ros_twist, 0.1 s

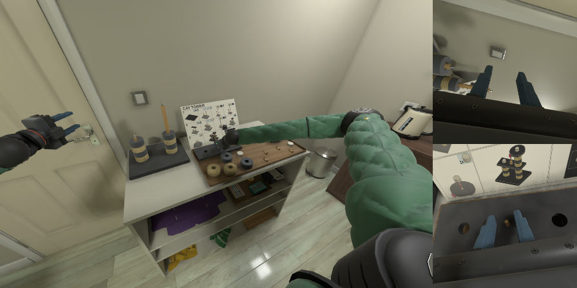R 871 -342 915, 73 12 -67, 16 -99 0, 32. L 840 296 1220, 90 -43 0, 0 0 100, 44. Base. Head -22 34. Camera 145 -33 1467, 76 -31 -57, -38 -93 0

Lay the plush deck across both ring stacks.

right_twist: {linear: {x: -0.006, y: -0.004, z: -0.011}, angular: {x: 0.00, y: 0.00, z: 0.00}}
right_gripper: {position: 0.032}
left_twist: {linear: {x: 0.000, y: 0.000, z: 0.000}, angular: {x: 0.00, y: 0.00, z: 0.00}}
left_gripper: {position: 0.044}
cmd_vel: {linear: {x: 0.000, y: 0.000}, angular: {z: 0.00}}
head: {pan: 0.00, tilt: 0.00}
